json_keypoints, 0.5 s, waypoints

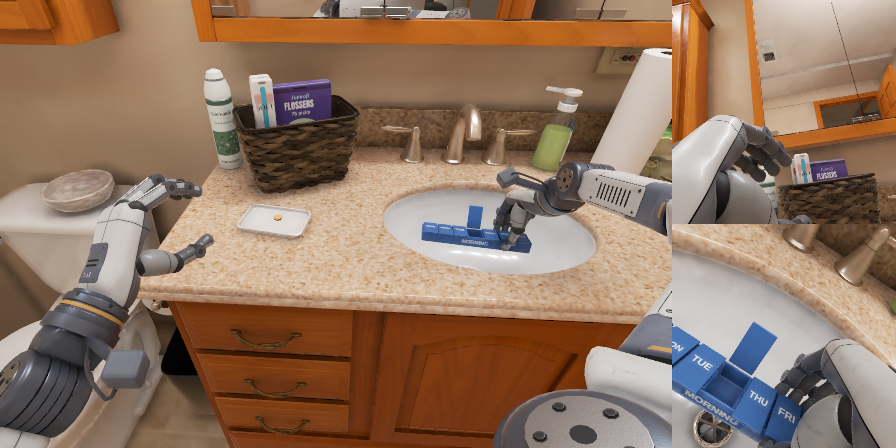R 305 -691 837, 11 9 -99, 65 -76 0, 37, tips 15 18 124, 21 71 125, 4 70 125, -13 69 122, -28 88 110. L 488 -163 1036, 32 -90 -29, -46 12 -88, 47, tips 15 -16 124, 21 -78 125, 4 -78 125, -12 -78 122, -27 -80 109. Head -41 37. Camera 105 -57 1297, 60 -53 -60, -66 -75 0
{"right": {"points": [292.4, -701.6, 956.0, 286.8, -669.0, 837.1, 323.9, -712.6, 837.2], "thumb": [14.9, 18.2, 124.3], "index": [20.7, 71.0, 125.3], "middle": [3.5, 69.9, 125.0], "ring": [-12.6, 69.2, 121.5], "little": [-27.6, 87.7, 109.7]}, "left": {"points": [450.4, -54.8, 1071.1, 473.2, -159.1, 1007.1, 503.7, -167.2, 1065.6], "thumb": [15.5, -16.2, 124.3], "index": [21.0, -78.0, 125.2], "middle": [4.1, -77.6, 125.2], "ring": [-12.5, -78.4, 121.7], "little": [-27.2, -79.9, 109.1]}, "head": [-0.722, 0.647]}

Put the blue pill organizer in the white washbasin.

{"right": {"points": [287.3, -706.0, 878.5, 286.5, -679.3, 759.6, 313.9, -711.4, 759.7], "thumb": [15.5, 46.3, 117.2], "index": [20.9, 55.0, 121.2], "middle": [4.0, 62.2, 122.7], "ring": [-12.2, 65.1, 120.6], "little": [-27.7, 88.8, 109.7]}, "left": {"points": [450.2, -54.7, 1070.9, 473.3, -159.1, 1007.1, 503.7, -167.0, 1065.5], "thumb": [15.4, -16.3, 124.2], "index": [21.0, -78.3, 125.2], "middle": [4.1, -76.9, 125.4], "ring": [-12.5, -78.3, 121.7]}, "head": [-0.722, 0.650]}
